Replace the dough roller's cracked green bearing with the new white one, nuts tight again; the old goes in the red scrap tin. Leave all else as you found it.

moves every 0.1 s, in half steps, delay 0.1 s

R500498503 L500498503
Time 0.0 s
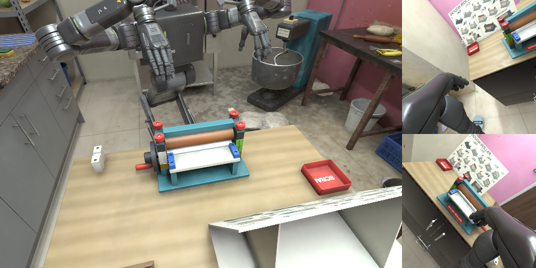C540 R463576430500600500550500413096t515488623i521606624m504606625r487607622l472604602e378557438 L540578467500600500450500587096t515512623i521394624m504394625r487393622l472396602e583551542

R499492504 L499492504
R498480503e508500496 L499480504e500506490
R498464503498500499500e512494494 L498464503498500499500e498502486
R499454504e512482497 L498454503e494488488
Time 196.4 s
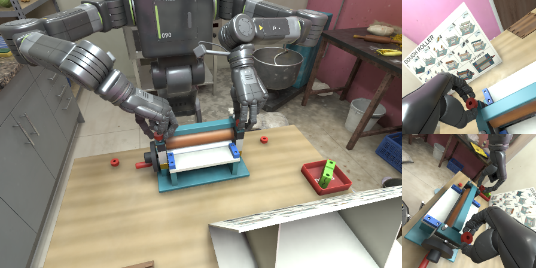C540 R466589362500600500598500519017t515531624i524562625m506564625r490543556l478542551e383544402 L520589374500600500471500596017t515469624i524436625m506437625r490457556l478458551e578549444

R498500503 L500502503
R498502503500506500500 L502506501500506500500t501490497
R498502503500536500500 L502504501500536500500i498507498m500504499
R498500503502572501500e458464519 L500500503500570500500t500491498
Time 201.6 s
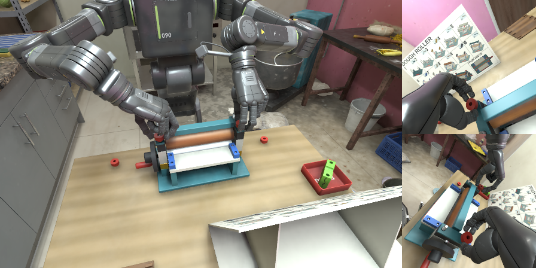C540 R466590362500600500598500518022t515530624i524567625m506568625r490540565l478539558e384554403 L520590374499600499472500596022t515472624i524434625m506435625r490460565l479461559e577558445

R499496504500510500500t501505499i500497500m500498499r500500499l501500499 L500498503501508498500t502481494i499508498m500508497r500500497l501500497
R499498502500542500500t501510497i500495499m500495498r500500497l501500497 L502498501501542498500r500500497l501499497
R499500502500576500500t501507498i500496499m500496499e453486520 L502498501500576500500t501482494i499508497m500509496r500500497
R500498503500590500500t501506498m500496499r500500497l501500497 L500498503500590500500i499508498m499508497r500500497l500500498
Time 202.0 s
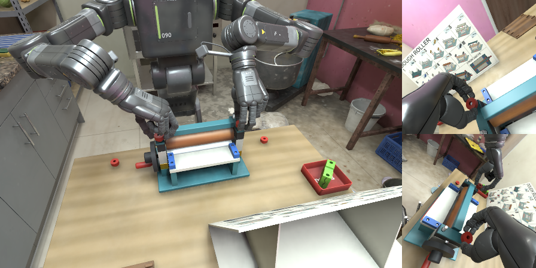C540 R466590362500600500600500506019t515532624i524566625m506567625r490540565l479539558e382554404 L521590374500600500483500599018t516469624i524436625m506436625r490460562l479461556e578558446

R500498503500588500500t501507498i499496499m500495498r500500497 L502498501500590500500r500500497l500500498e530490530
R500498503500588500500t501509498i499495499m500493498r500500497l500500498e491506506 L502498501499590502500l500500498
R500498503500590500500t501511497i499494499r500500497l500500498e514538498 L502498501499590502500r500499497l500499498
R500498503500592500500t501513496i499493498m500492497r500500497l500500498e529540492 L502498501500592500500
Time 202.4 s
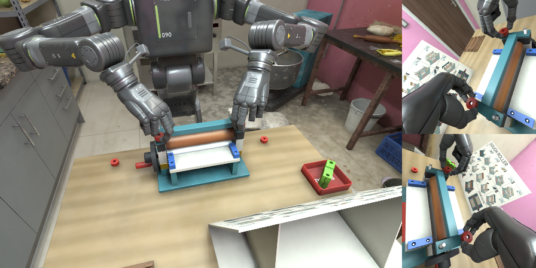C540 R466590363500600501582501443018t515533623i524566625m506567625r491540561l479539555e375552407 L521590374501600500548500588017t516468624i524436625m506436625r490460559l479460553e584557452

R499498502500594500500t501514495i498492498m500491497l500501498 L502498501500596500500
R499498502499598502500t501513496i498493498m500492497 L500498500502598501500t500485495r500499499l500499499
R499498502499570502500t500506498i499497499m500496499 L499498502500570503500t500493498i499504499m500504499
Rt499500500i501500500m500501500r500500501l500499501 L500498503t500501500i500500499m500499500r500500501l500500501
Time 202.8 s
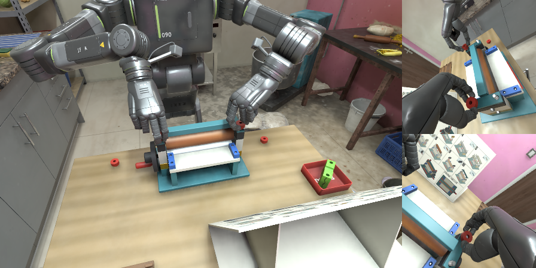C540 R467590363500600500526500403017t516534623i524566625m506566625r491540558l479540553e384557403 L521590374501600500593499536017t516468623i524436625m505436625r490459557l478459552e579557447

R496498502500476500500t499499500i500501500m500502500 L499498504500478500500t500501500i500499500r500501501l500501501
R496498502500432500500t500499500i500502500m500502500 L499498504501432498500t499502500i500499500m500499500
R496498502500410500500 L498498503501410498500i500499500m500499500
R499498502500406500500e457486518 L498498503500410500500
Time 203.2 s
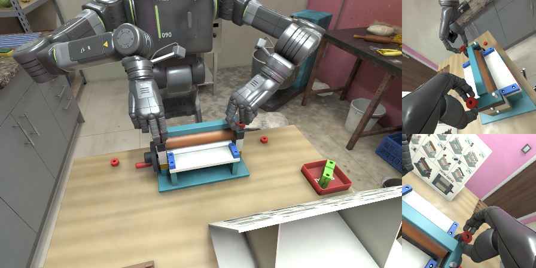C540 R466590362500600500537500407021t516531624i524567625m506568625r491540559l479539554e382557404 L521590374500600501588500547021t516470624i525433625m505434625r490459558l478460553e580558448

R500496500500406497500 L498498503499410502500e511514516
R500496500500406497500 L498498503499408502500e492536501
R500496500500408497500 L496498502500408500500t500501500
R500496500500406497500i500499500 L497498500500406500500r500500501l501500501
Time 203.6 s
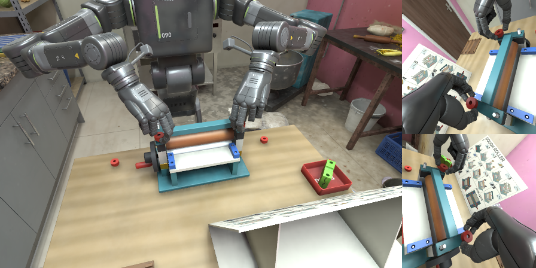C540 R466590362499600500588501452022t516531624i524568625m506569625r491540559l479539554e376556407 L521590374500600500539500592023t516471624i524433625m505433625r490459558l478460553e583560452

R500496500500404497500i500499500 L499498502500404500500e460494457
R500496500500424497500i500496500m500496500r499500507l500500506 L498498503500424500500i499504500m501504500r500500508l501501507
R502496501500462500500t499497500 L499498502501462498500t500501500
R500496503500492500500i500498500m500501500 Lt500499500i499499500m501500500
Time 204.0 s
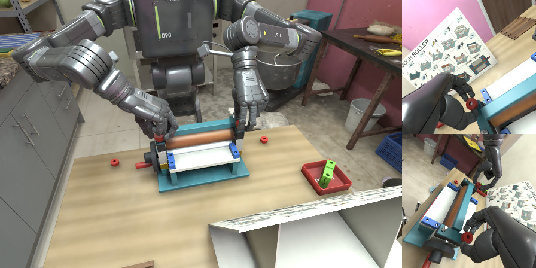C540 R466590362500600500599500515021t516531624i524567625m506568625r490539561l479539555e384557403 L521590374499600499475501597023t515472624i524434625m506434625r491460560l479460555e577561445

Rt500505499i499499499m500498499r500501501l501500501 L501498506501502498500t500492499i499501500m500502499r499500500l500500501
R498498503499524502500t501512498i499496499m500496498r500500497l501500497 L499498504501526498500t501484496i499505498m499505497r500500497l500500497
R499498502499564502500t501516495i499494498m500492497 L500498503500564500500t501481494i499509497m499508496r500500497e534492531
R500498503500590500500t501513496r500500497 L503498502500588500500t501483495m500508497r500500497
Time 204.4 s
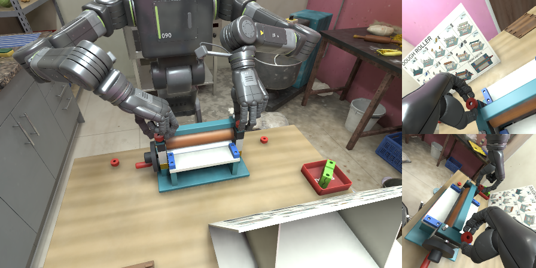C540 R466590362500600500599500512019t515532623i524565625m506568625r490540565l479539559e384557403 L520590374500600500478500598019t516470624i523435625m506436625r490460564l479461559e576561445

R500498503498594499500t501514495i498492498m500491497r500500497l501500498 L503498502500594500500t501483495i499508498m500509497r500500497l501499498
R500498503498590499500l501501498e484510511 L502498501499592502500t500484495l501499498e522490521
R500498503500592500500r500500497l500501498e506524502 L502498501499592502500r500500497l501499498
R499498502501596498500r500501497l500500498 L503498500500594500500l500500498
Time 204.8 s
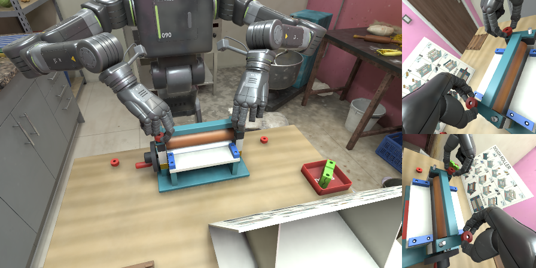C540 R466590363500600500585500448017t515534623i524565625m506567625r490540561l479539555e376557407 L521590374501600500544499590017t517468624i523435625m506436625r490460561l479460555e583559452

R499498502500598500500l500500498 L502498501500596500500r500499497l500500498
R499498502500598500500 L502498501500598503500
R497498500500578500500i499491497r500501498l500501498 L500498500500578503500t498485495i499510497l500499498
R497498500499538502500 L499496502500540500500
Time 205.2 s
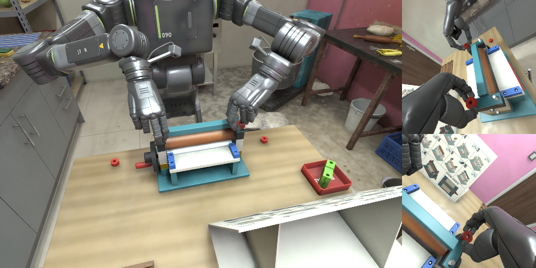C540 R467590363501600500529500404017t516534623i524565625m506567625r490540558l479540553e383559404 L521590374500600500592500540017t517468624i523435625m506436625r490459558l479460553e579559447

Lr499499499
Rr500501499l500501499
hold
R499498502500500500500 Lt499488496i499508498m500508497r500499499l500499499
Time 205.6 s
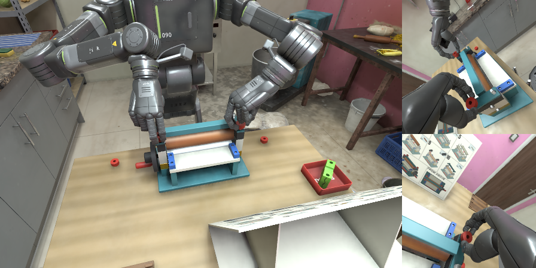C540 R467590363500600499513499401017t516533623i524564625m506566625r490542556l478541551e387560403 L521590374500600500597500523017t516468624i524436625m506436625r490458557l478459551e576559444

Rr499501499
hold
Lt498487496
R496498502t500509498i499496499m500495499 Lt499492498i499504499m500505498
